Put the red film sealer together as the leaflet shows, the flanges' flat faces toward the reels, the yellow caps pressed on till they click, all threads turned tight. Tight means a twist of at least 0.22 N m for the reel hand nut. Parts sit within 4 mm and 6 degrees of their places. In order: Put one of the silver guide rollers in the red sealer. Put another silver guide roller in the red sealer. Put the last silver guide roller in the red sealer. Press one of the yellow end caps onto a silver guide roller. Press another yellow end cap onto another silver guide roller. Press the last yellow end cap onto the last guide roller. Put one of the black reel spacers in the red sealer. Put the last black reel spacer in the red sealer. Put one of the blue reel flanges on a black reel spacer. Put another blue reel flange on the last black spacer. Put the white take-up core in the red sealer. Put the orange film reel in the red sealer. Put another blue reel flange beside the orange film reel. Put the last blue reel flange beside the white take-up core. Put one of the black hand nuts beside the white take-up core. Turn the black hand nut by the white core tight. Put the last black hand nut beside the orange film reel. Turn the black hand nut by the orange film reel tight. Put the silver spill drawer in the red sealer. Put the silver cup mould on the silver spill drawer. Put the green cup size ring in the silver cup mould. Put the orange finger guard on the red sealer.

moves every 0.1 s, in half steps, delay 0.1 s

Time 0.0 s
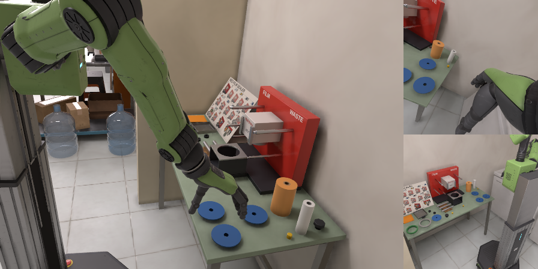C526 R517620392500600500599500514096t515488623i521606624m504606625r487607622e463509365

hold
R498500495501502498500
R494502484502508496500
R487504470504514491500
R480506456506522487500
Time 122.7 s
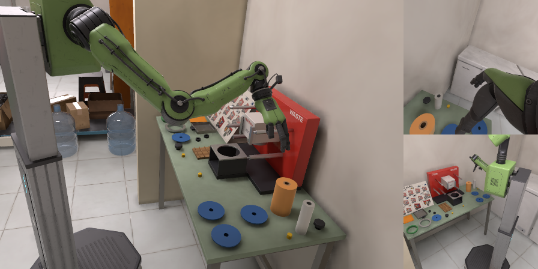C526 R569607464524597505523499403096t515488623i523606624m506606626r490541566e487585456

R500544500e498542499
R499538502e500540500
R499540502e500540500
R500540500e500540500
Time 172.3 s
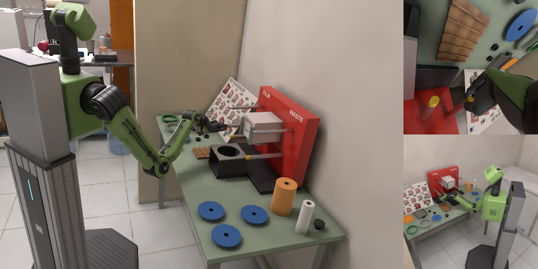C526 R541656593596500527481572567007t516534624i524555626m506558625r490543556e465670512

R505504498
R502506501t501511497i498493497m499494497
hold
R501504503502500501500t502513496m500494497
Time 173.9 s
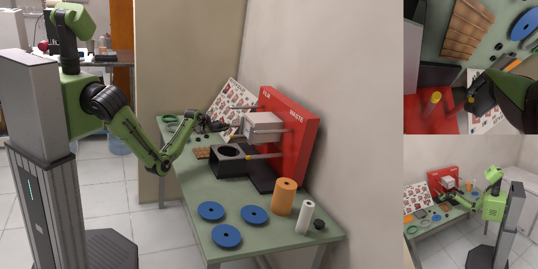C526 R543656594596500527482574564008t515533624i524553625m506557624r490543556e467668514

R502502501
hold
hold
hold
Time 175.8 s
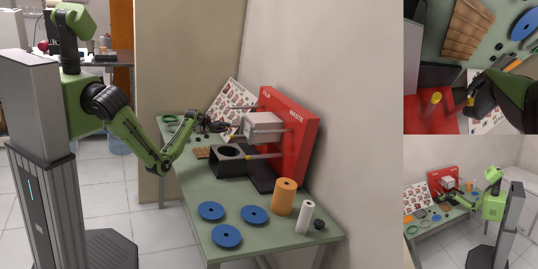C526 R544656593596500527482574564028t515525624i524568626m506567625r490540562e467668514

R497502497500500500500t500501500
R489506491i499500500
R478512481501500503500r500500501
R467516470503502508500
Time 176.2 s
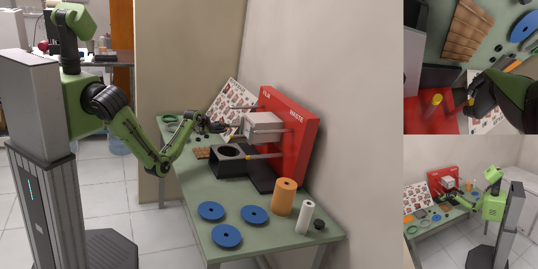C526 R541657591596501527481574565027t515526624i524568626m506568625r490540566e465670511

R466518467508510517500
R479512479517520530500
R494506495525530538500
R503500508527534543500
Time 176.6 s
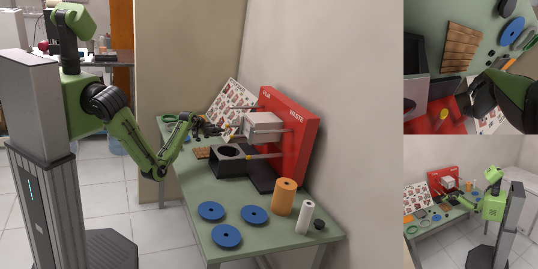C526 R536661586597518514478561576027t515526624i523568626m506568625r490540566e464671510

R507496514527536543500
R505494518528536541500
R504494520526536540500
R503494523526536540500
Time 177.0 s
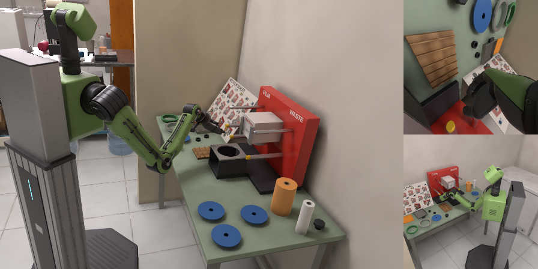C526 R537661589588546495485538591027t515526624i523568626m506568625r490540566e468666519

R499496526526538540500
R496500529526538540500
R493502530526538540500
R490504533525538538500
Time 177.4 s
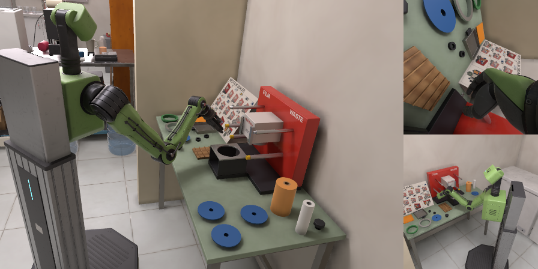C526 R536662594567572484505518598027t515526624i523568626m506568625r490540566e471660529

R490506537525540538500t500493500i500507500m500507500
R488510541525540538500t500492500i500508500m500508500
R487514544526542536500
R486518546526542534500
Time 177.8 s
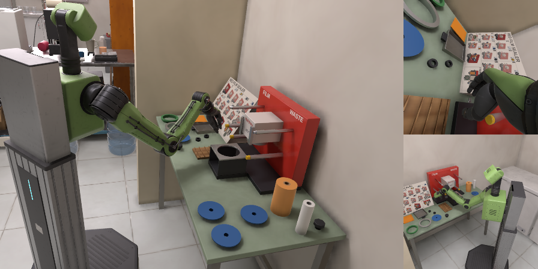C526 R533665603539591483532504595042t515519624i523575626m506575625r490540566e472654536

R489520550526542534500
R487522553526542534500
R488524556527542532500
R487524558528542530500
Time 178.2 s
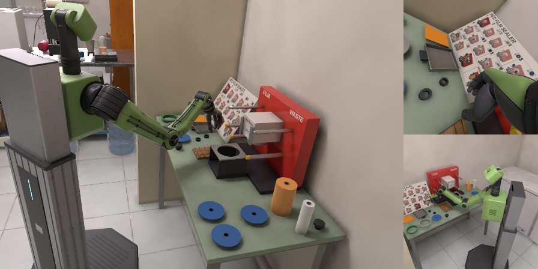C526 R529670615510599494560498580043t515518624i523576626m506576625r490540566e472650542

R487524553526540529500
R492518542521532522500
R495512531516522514500
R495506520509512509500
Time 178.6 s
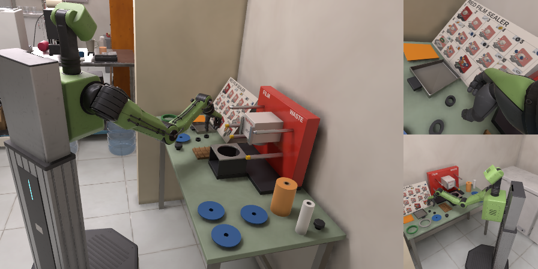C526 R527674625493599510578499563043t515518624i523576626m506576625r490540566e471646546

R496504509505506504500
R498502504
hold
R501500498500500500500
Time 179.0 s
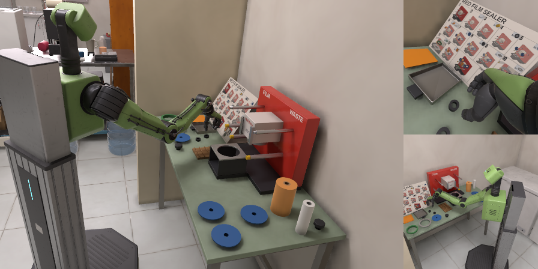C526 R526675626492599512579499561043t515518624i523576626m506576625r490540566e470646547

hold
R500500500
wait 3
R490518513502498501500
R480538524503496503500
R480544524
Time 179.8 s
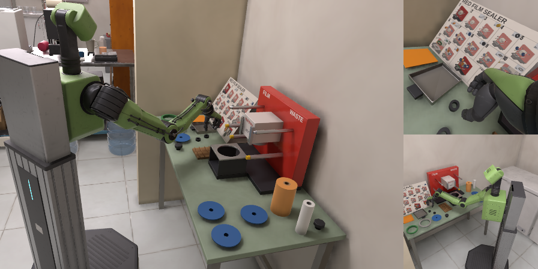C526 R525677628491599513579499562043t515518624i523576626m506576625r490540566e469646548

R485538518501498503500
R492534507
R498530504
R499524502
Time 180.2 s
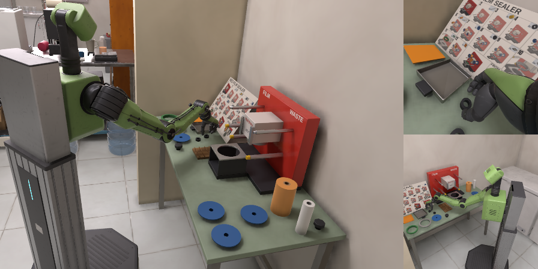C526 R522686631489599513578500563043t515518624i523576626m506576625r490540566e468647548

R500516500
R500510500
hold
R498502499500500500500
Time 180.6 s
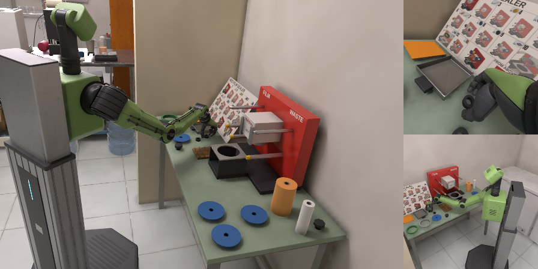C526 R522689631489598513578500563043t515518624i523576626m506576625r490540566e468647548

Rm500500501
hold
R500502500t500505500i500495500m500497501
Rm500495500
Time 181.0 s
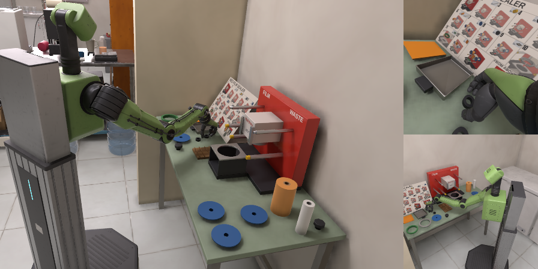C526 R522688631489598514578500563041t515519624i523575626m506576625r490540566e468647548

Rt500505500i500494500m500495500
Rt500504500i500494500m500495500
Rt500504500i500494500m500495500
Rt500504500i500494500m500495500
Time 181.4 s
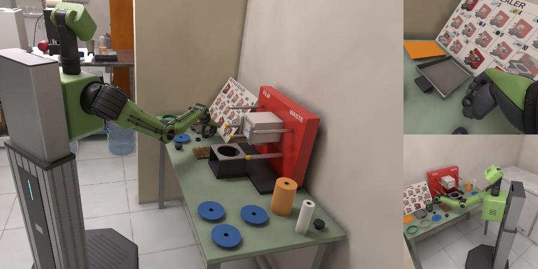C526 R522689631489598514578500563028t515525624i523567626m506569625r490540566e468647548

Rt500504500i500494500m500495500
Rt500499500i500499500m500495500
Rm500495500
Rt500504499i500496499m500500499
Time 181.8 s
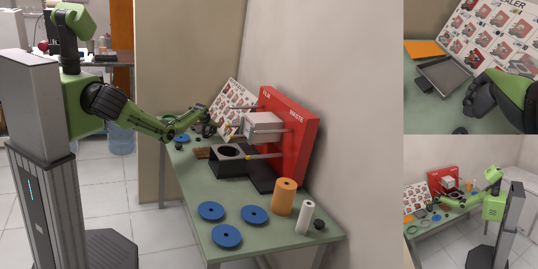C526 R522689631489598514578500563025t515524625i524564626m506564625r490540566e468647548

Rt500511498i500494498m500500499r500500498
Rt501515497i499493498m500498499r500500497
Rm500496499r500500497
Rt501512497r500500497
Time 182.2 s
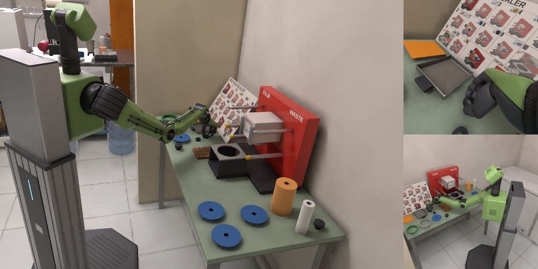C526 R522689631489598513578500563021t515527624i524562625m506565624r490540563e468647548

Ri499493498r500500497
Rr500500497
hold
R500498500r500501497
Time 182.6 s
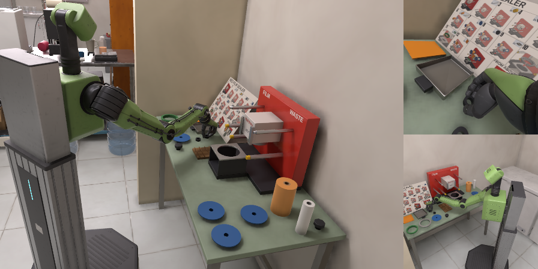C526 R522689631489598513578500563021t515528624i524562625m506565624r490540560e468647548

R500490500
R498476499
R499454493498494495500r500501498
R501444483492486490500
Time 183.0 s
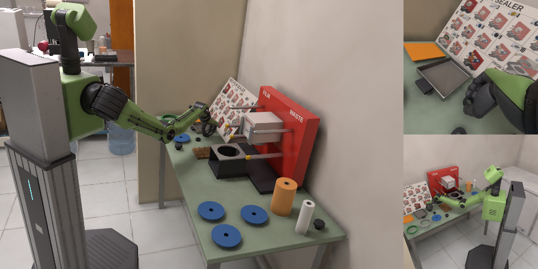C526 R522685631489599513578500563021t515528624i524562625m506565625r490541557e468647548

R504458462482472481500
R507478446476460471500
R507490440473454468500
R508488442473454468500
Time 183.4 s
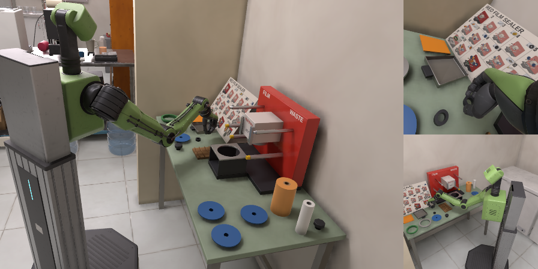C526 R524677619508600496557498582021t515528624i524562625m506565625r490542556e468651543

R510480443471454467500
R510468443472454465500
R510446443474456464500
R510428443473456463500
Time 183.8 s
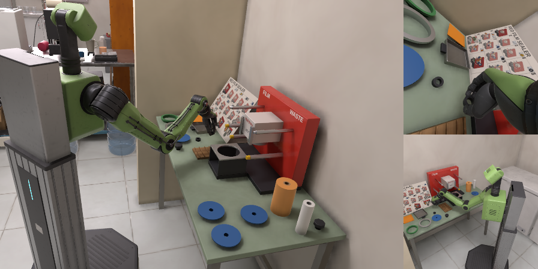C526 R527669607537591484526506596021t515528624i524562625m506565625r490542556e468656537

R509408445473458463500
R509398445473460462500
R509398445474460460500
R509408447472460459500
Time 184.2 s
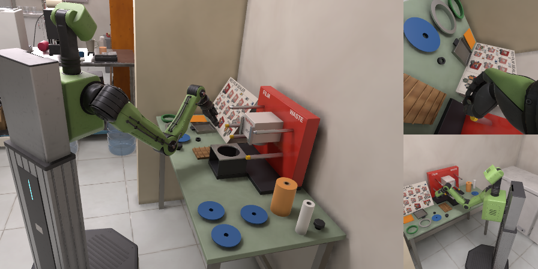C526 R530648595567573485499521598021t515528624i524562625m506565625r490542556e472655535

R511420452472462459500
R513434457471464458500
R515450463471464458500
R514462469469466457500t502511497r500501500
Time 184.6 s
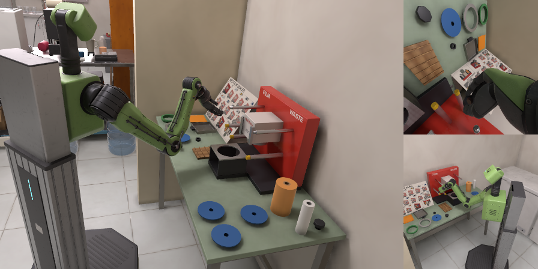C526 R533633586589545494483545588021t515528624i524562625m506565625r490542556e476654532

R516472474468466459500
R515482481467468461500
R513488486473474468500
R510494492480482476500
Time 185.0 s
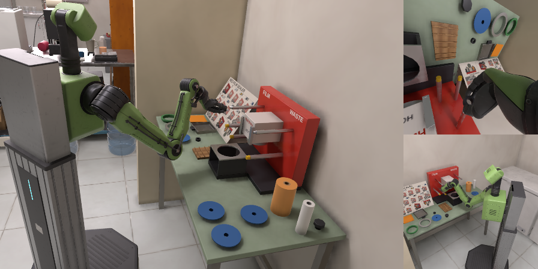C526 R536627582598519509480569570021t516528624i524562625m506565625r490543556e477656526

R507498494488490483500
R503498497493494490500
hold
hold
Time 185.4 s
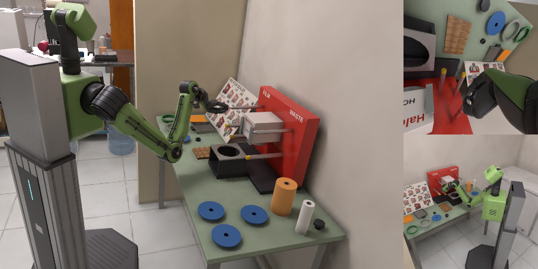C526 R537626582598511514482574564021t516528624i524562625m506565625r490543556e477657524

hold
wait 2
R503502499497500501500
R506504501494500499500
R512504503494500499500
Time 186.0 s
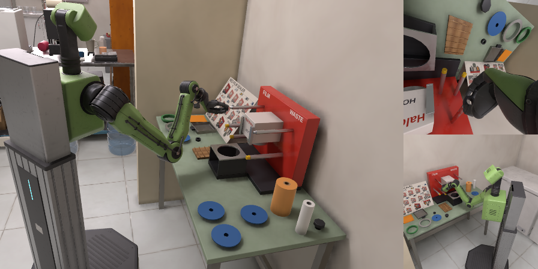C526 R537627582598512514482576563021t516528624i524562625m506565625r490543556e477657524

R515500505496500500500
R515498505496500498500
R515500505496500498500
R515500505
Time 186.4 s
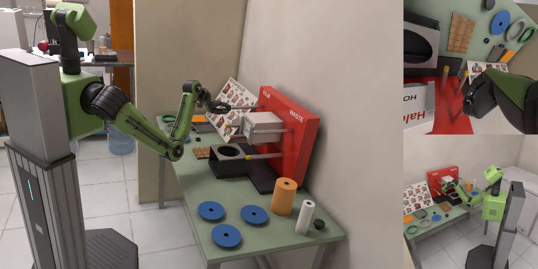C526 R541627583598512513482578560021t516528624i524562625m506565625r490543556e479656525

R515500505498500499500
R511500505
R504500506
R501498503
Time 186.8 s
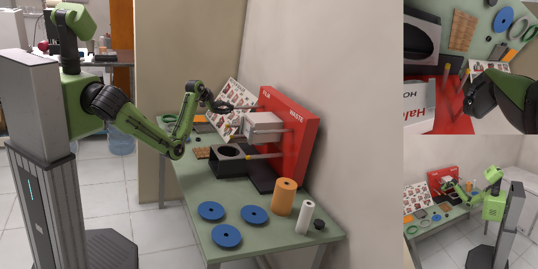C526 R543627583598511513483578560021t516527624i524562625m506565625r490543556e480655525

R502496501
R503496499498500499500
R502500496
R500502496498500499500
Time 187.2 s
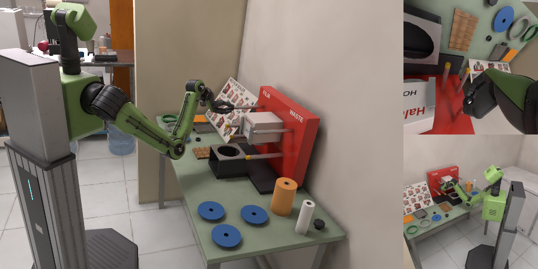C526 R544626583598511513483579559021t516527624i524562625m506565625r490543556e480654525

R502502496
R501504498
R500506500
R499504502
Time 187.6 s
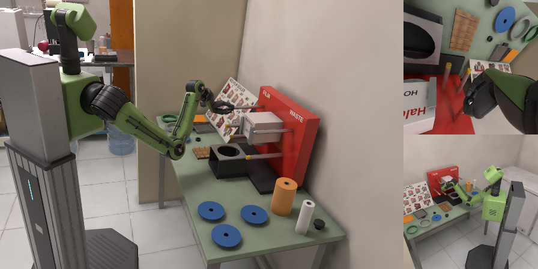C526 R544627583598511513483579559021t515527624i524562625m506565625r490543556e480655525

R502502505501500503500
R512500508499502502500
R523498508498504504500
R534498511504512511500
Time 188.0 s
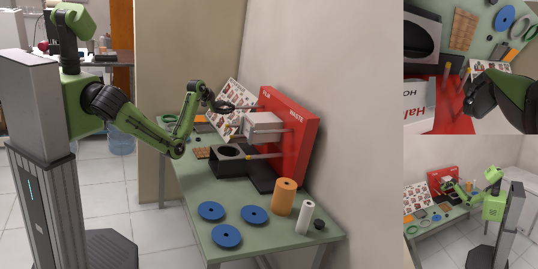C526 R546627584598512513483579559021t516527624i524562625m506565625r490543556e480654526

R544496515509518519500
R547496517509522524500
R549496518509522524500
R554498518507518519500
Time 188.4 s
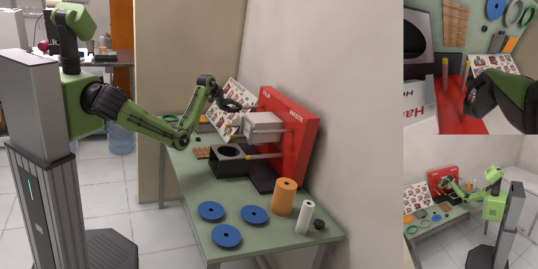C526 R556627587596528498481572567021t515527624i524562625m506565624r490543556e486643533

R562498519503512512500
R565500521
R567500522497500501500
R563500520
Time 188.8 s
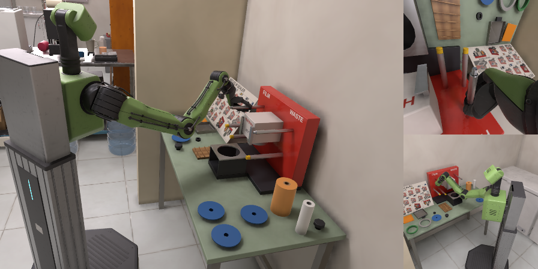C526 R570627591594533493480570568021t516527624i524562625m506565624r490543556e490631538

R558500517
R546500514503500499500
R538498513
R530498511
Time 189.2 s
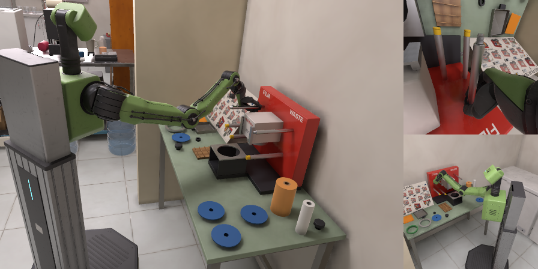C526 R581627594594533493480570569021t516527624i524562625m506565625r490543556e493621540

R523498508
R511500505
R504500502500500500500
R504500502
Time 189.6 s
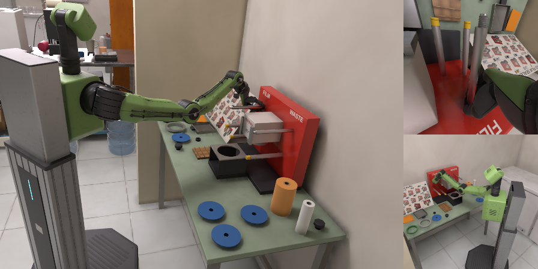C526 R584627595594534493480570569021t516527624i524562625m507565624r490543556e494617541

hold
R502502501500500500500
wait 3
Rt501510498m500497500
Rt500504499i500498499m500499500
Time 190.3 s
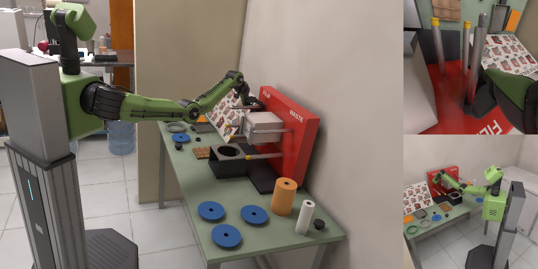C526 R584627595594534493480570569021t516527624i524561625m507565624r490543556e494617541

Rt500499500i500501500m500501500
Rt500498500i500502500m500502500
Rt500498500i500503500m500504500
R500500500t500497500i500504500m500505501
